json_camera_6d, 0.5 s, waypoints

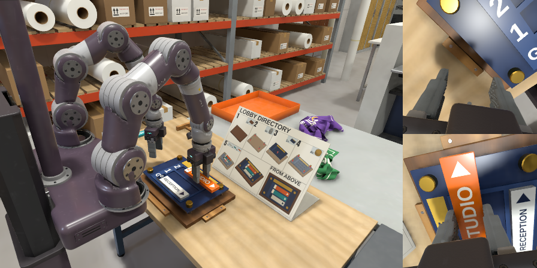R -1 157 1010, -1 89 46, -77 29 -57, 37. L -193 72 1162, -1 89 46, -24 44 -86, 60. Base. Camera 714, 2 -88 -47
{"right": {"position": [-0.001, 0.157, 1.010], "rotation": [0.642, 0.361, -0.676, -0.766, 0.287, -0.575], "gripper": 0.037}, "left": {"position": [-0.193, 0.072, 1.162], "rotation": [0.970, 0.122, -0.211, -0.243, 0.441, -0.864], "gripper": 0.060}, "base": [0.000, 0.000, 0.000]}

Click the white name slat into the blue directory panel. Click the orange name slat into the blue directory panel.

{"right": {"position": [-0.040, 0.129, 1.063], "rotation": [0.643, 0.371, -0.670, -0.766, 0.288, -0.575], "gripper": 0.027}, "left": {"position": [-0.246, 0.018, 1.260], "rotation": [0.996, -0.020, 0.083, 0.083, 0.468, -0.880], "gripper": 0.060}, "base": [0.000, 0.000, 0.000]}
